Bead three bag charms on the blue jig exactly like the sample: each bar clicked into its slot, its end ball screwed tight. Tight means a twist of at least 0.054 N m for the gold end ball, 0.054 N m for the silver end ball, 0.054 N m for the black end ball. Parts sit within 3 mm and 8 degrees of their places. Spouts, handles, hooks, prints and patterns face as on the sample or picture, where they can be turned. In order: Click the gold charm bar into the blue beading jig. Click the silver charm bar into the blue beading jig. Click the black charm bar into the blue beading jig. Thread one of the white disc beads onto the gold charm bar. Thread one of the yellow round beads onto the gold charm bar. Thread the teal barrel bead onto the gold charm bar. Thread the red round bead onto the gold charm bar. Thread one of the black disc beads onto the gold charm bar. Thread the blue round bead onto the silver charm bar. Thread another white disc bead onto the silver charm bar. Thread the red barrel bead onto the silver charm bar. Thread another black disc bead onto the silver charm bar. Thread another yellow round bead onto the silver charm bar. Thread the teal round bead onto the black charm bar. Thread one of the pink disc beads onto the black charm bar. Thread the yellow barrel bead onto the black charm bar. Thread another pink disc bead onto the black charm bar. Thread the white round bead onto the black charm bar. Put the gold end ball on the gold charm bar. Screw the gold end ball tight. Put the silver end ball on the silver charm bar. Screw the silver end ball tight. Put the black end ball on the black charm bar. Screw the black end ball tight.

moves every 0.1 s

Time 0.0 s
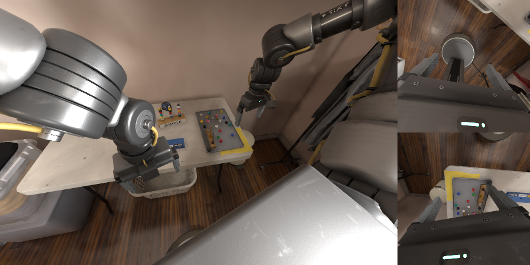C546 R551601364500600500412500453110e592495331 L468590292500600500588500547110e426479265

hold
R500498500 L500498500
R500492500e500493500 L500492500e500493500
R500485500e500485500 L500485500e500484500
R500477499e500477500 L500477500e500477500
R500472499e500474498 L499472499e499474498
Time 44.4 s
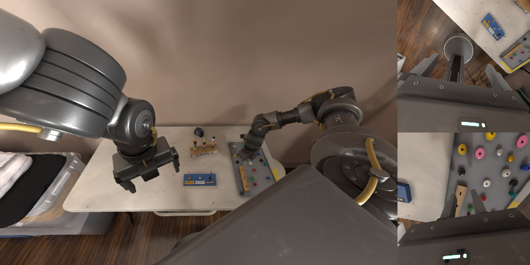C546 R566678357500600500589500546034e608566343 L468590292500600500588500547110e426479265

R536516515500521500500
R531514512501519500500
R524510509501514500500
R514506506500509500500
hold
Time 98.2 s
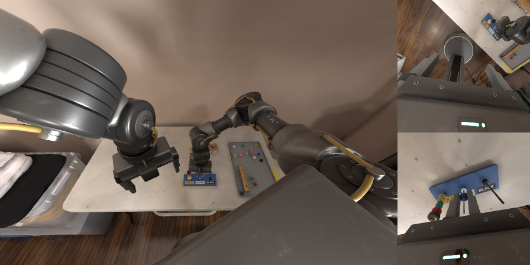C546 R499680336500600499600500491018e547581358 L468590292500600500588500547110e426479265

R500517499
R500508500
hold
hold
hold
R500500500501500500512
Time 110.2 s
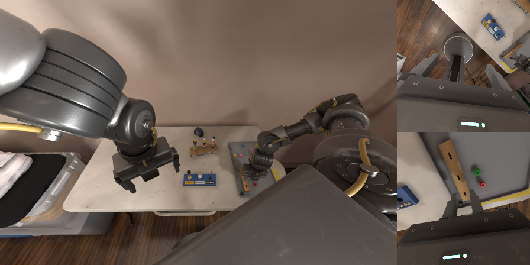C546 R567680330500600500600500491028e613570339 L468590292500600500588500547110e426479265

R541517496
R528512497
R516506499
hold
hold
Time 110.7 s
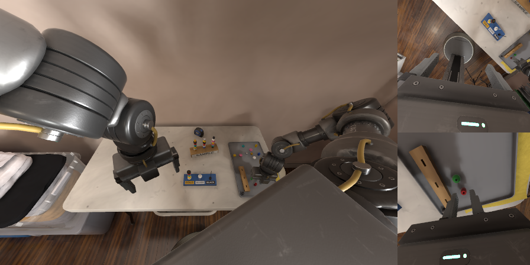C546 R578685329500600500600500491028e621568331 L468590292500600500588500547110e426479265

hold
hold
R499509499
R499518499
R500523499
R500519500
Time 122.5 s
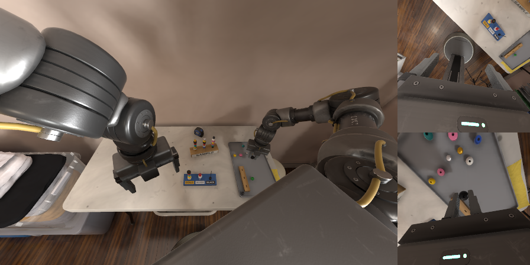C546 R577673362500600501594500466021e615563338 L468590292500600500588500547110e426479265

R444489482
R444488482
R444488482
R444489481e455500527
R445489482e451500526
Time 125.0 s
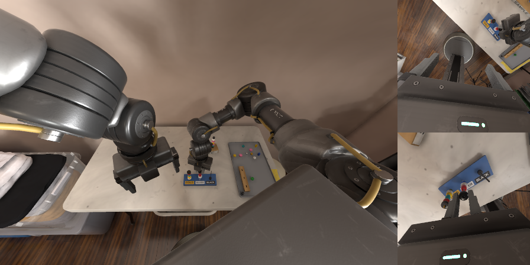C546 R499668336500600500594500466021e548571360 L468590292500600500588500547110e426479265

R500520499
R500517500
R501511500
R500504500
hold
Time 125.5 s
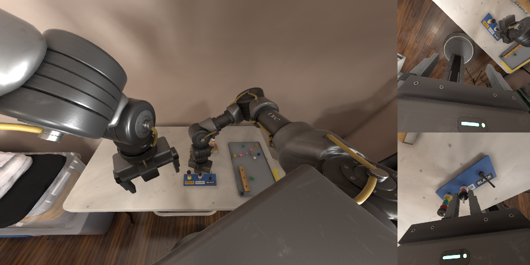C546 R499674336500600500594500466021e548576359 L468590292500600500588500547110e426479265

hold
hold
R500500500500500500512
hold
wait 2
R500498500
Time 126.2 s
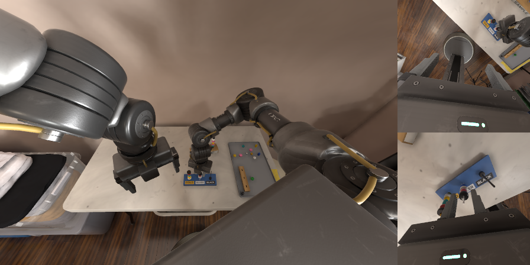C546 R499674336500600500594500466033e548576359 L468590292500600500588500547110e426479265

R500491500
R500482500
R503470502500502500500
R508464505500505499500e509472506
R517470512500510500500e521473505
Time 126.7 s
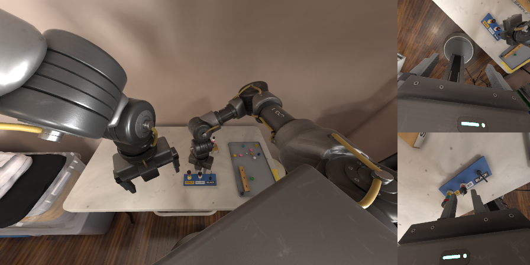C546 R500665336500600500594501465033e550569361 L468590292500600500588500547110e426479265

R526485518499514500500e534484502
R535502525499518500500
R540513528500520500500
R543520530500521500500
R542521529500521500500
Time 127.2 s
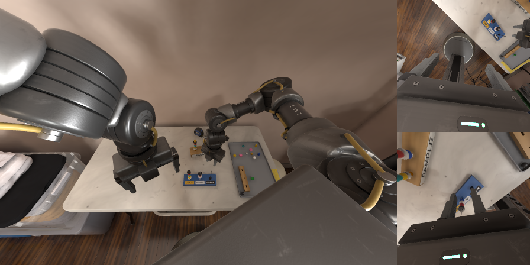C546 R517664348500600500578500438033e569567359 L468590292500600500588500547110e426479265

R542520529500521500500
R541520529500521500500
R541521529500521500500e531504489
R541521529500520500500
R542521529501521500500
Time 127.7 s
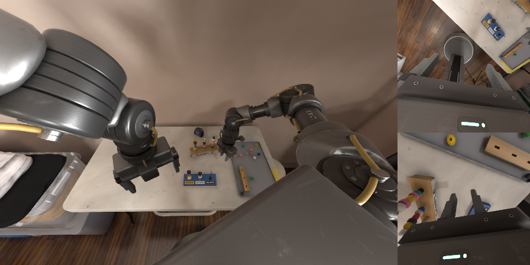C546 R535673361500600499555500416033e586570354 L468590292500600500588500547110e426479265

R541521529501521500500
R538520527500520500500
R535518525500518500500
R528514520500514500500
R519510513501510499500
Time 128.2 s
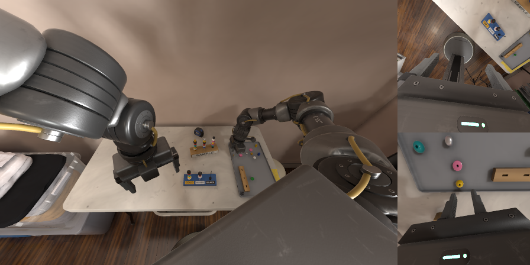C546 R555684376500600499522499403033e594574350 L468590292500600500588500547110e426479265

R509504507
hold
R500499500500500500500
hold
hold
R500509500
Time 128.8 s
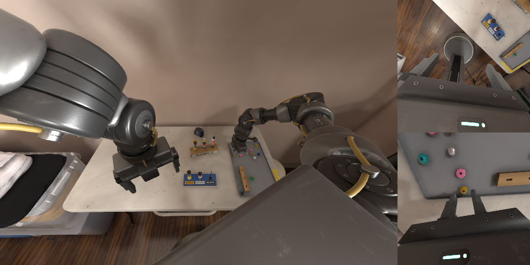C546 R558685377500600500518500402033e594574350 L468590292500600500588500547110e426479265

R500518500
R500523499e489513502
R500520500e490510502
R499512500
hold
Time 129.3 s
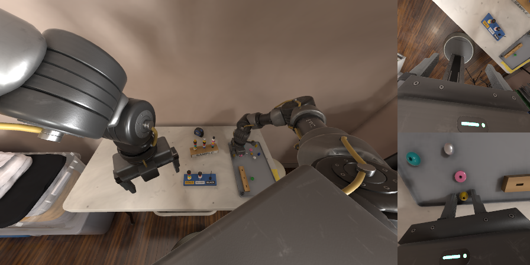C546 R558693377500600500518500402033e590579350 L468590292500600500588500547110e426479265

hold
R500500499500500500467
hold
R500500500
hold
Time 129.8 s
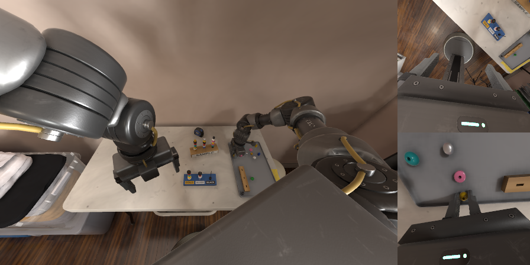C546 R557693377500600500518500402019e590579350 L468590292500600500588500547110e426479265

hold
hold
R500491500
R499481499
R496468497
R489460492
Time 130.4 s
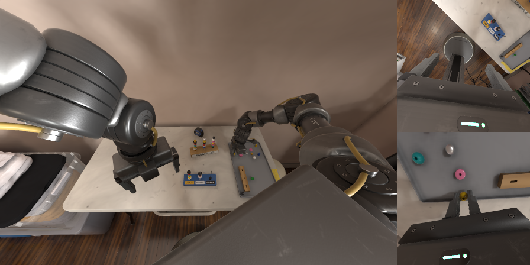C546 R557687377500600500518500402019e593575350 L468590292500600500588500547110e426479265

R477462484
R465469476
R457477470e485492509
R454480468e476495512
R453483467e472496513
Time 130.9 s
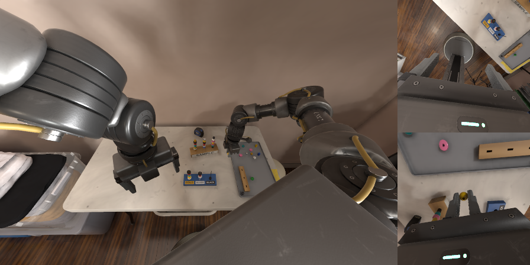C546 R541672366500600500518500402019e590569353 L468590292500600500588500547110e426479265

R452483466
R452482467
R453483467
R453486466
R452490466e446496511
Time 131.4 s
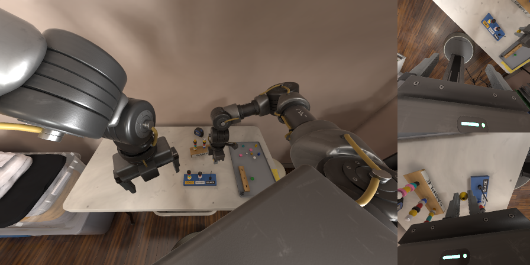C546 R518664349500600500518500402019e571570359 L468590292500600500588500547110e426479265

R454495469e444493509
R458498472e447496505
R469500478e461501501
R480501484
R491501492
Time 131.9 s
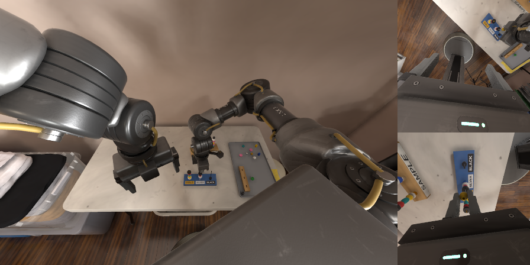C546 R500663337500600500518500402019e549568361 L468590292500600500588500547110e426479265

R497500497
hold
hold
hold
R500503500
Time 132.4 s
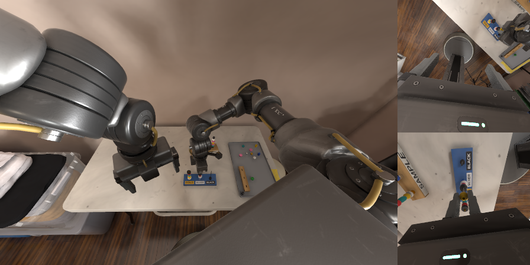C546 R499663336500600500518500402019e548569361 L468590292500600500588500547110e426479265

R500506500
R500507500
R500507500
R500510500
R500513499
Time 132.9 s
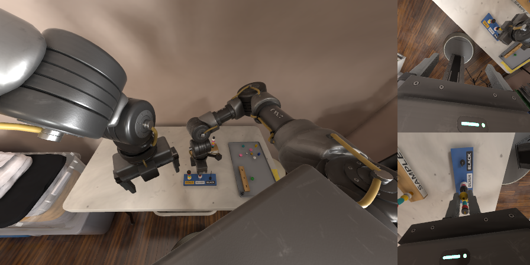C546 R499666336500600500518500402019e548571360 L468590292500600500588500547110e426479265

R500514500
R500512500
R500507500
hold
hold
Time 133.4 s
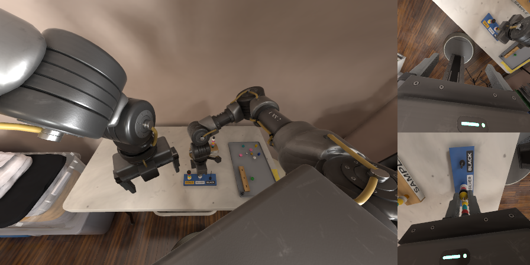C546 R499671336500600500518500402019e548575359 L468590292500600500588500547110e426479265

R500500500500500500512
hold
hold
hold
R500498500
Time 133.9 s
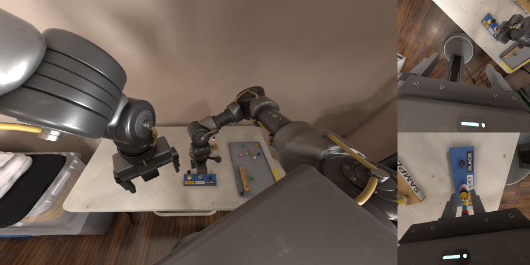C546 R499671336500600500518500402031e548575359 L468590292500600500588500547110e426479265

R500492500
R500484500
R503476502
R509472506
R519480515
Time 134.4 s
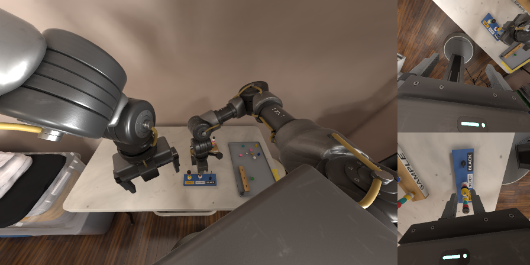C546 R500663337500600500518500402031e550569361 L468590292500600500588500547110e426479265

R530493523
R539506530e545494498
R542512534
R543514535
R543515534
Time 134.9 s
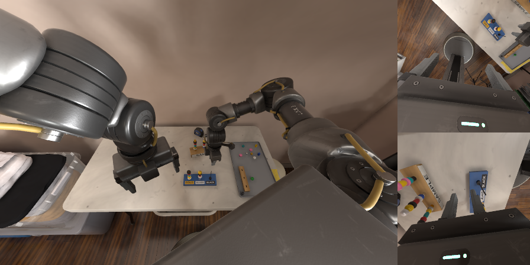C546 R518664351500600500518500402031e570566359 L468590292500600500588500547110e426479265

R543514533
R544515534
R543515535
R543516534e524500491
R544515534e520500492
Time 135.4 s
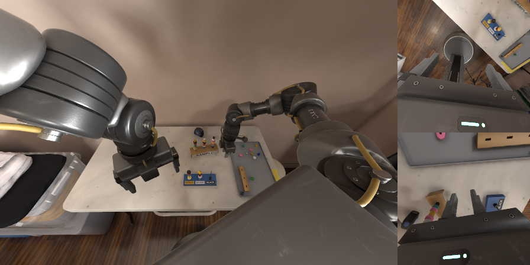C546 R539672368500600499518499402031e587568354 L468590292500600500588500547110e426479265

R543514534e518500492
R543514533e514503493
R543515534e507505496
R543515534e504506497
R542515534e499509499
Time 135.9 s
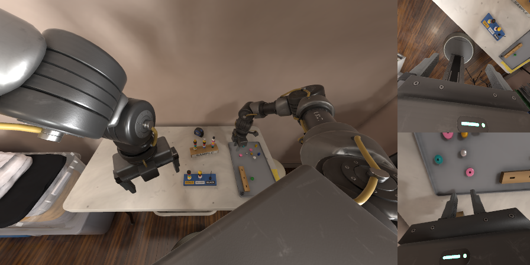C546 R560679385500600499518499402031e592569352 L468590292500600500588500547110e426479265

R540514531e496511500
R533511527e492510501
R525509520e492509501
R516506513e493506501
R508503506
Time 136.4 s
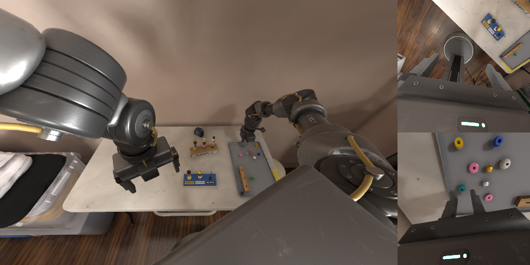C546 R576685397500600499518499402031e589574352 L468590292500600500588500547110e426479265

hold
hold
hold
hold
R500509500
R501518500
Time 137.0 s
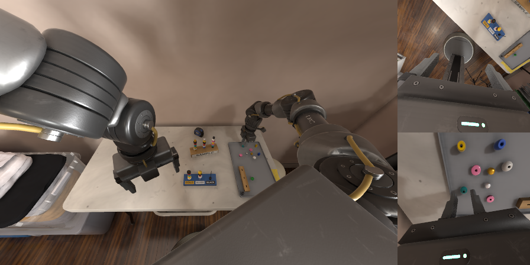C546 R576686397500600500518500402031e588575352 L468590292500600500588500547110e426479265

R500522500
R500519500
R499512500
hold
hold
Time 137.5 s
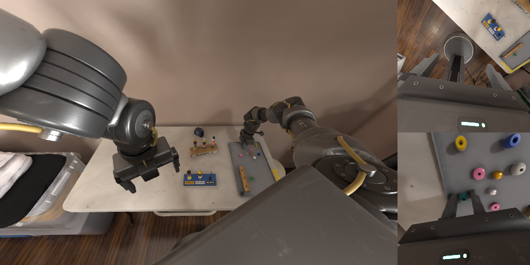C546 R576694397500600500518500402031e584581352 L468590292500600500588500547110e426479265

hold
R500499500500500500469
hold
hold
hold
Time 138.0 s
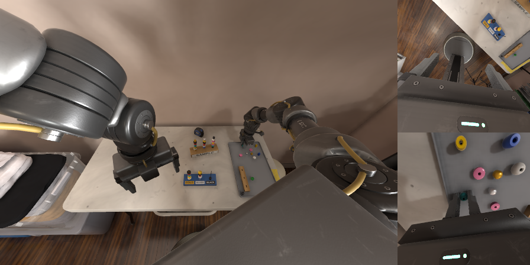C546 R576693397500600500518500402018e584581352 L468590292500600500588500547110e426479265

hold
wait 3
R500491500
R499481499
R496467496
R490460489
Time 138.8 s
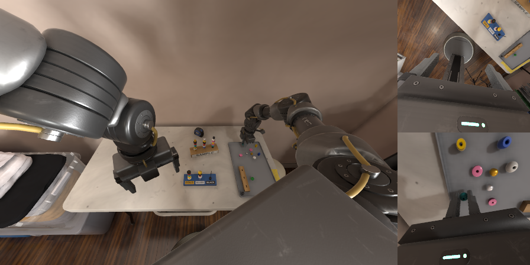C546 R576689397500600500518500402018e588576352 L468590292500600500588500547110e426479265

R478463478
R467472467
R460481460e511487497
R458485458e505489499
R456488457e498492502
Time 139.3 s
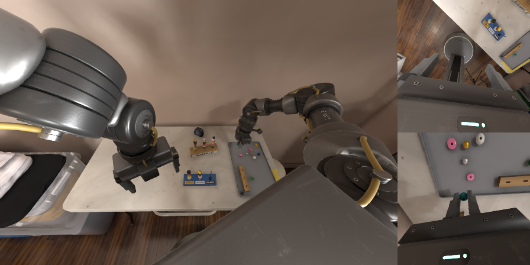C546 R560673382500600500518500402018e596566350 L468590292500600500588500547110e426479265

R457488458
R456487457
R456487458
R457487458
R456487457e470499513
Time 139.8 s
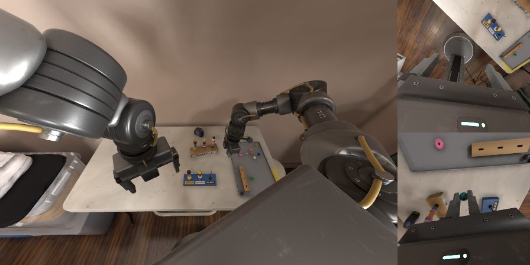C546 R541668363500600500518500402018e590565354 L468590292500600500588500547110e426479265

R457488458
R457489458
R459492459
R464496464
R473499473
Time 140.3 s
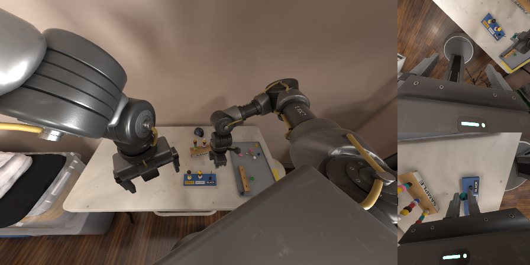C546 R519663341500600500518500402018e570567359 L468590292500600500588500547110e426479265

R481501482
R491501490
R497500497
hold
hold
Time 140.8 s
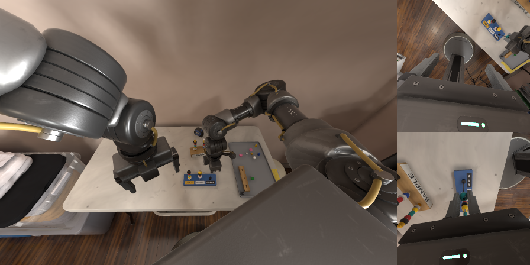C546 R514663336500600500518500402018e564569360 L468590292500600500588500547110e426479265

R500500500
R500502500
R500504500
R500506500e498501500
R500507500
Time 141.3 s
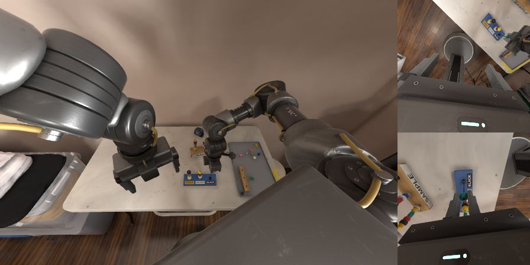C546 R514664336500600500518500402018e563569360 L468590292500600500588500547110e426479265

R500509500
R500514499
R500521499
R500530500
R500535500
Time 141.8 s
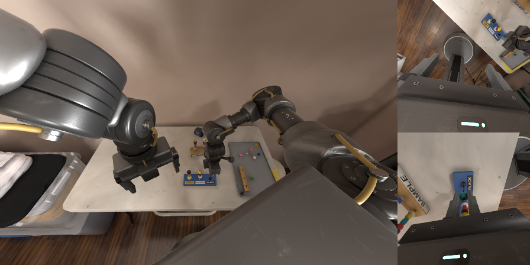C546 R514673336500600500518500402018e563575359 L468590292500600500588500547110e426479265

R500536500
R500529500
R500521500
R500512500
hold
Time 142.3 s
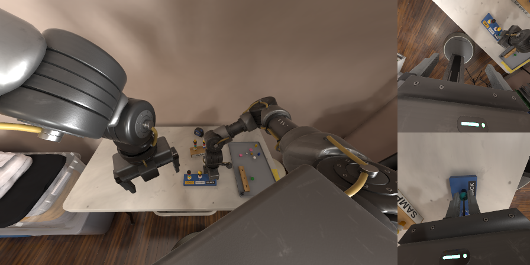C546 R514686336500600500518500402018e562584356 L468590292500600500588500547110e426479265

hold
hold
R500500500500500500512
hold
hold
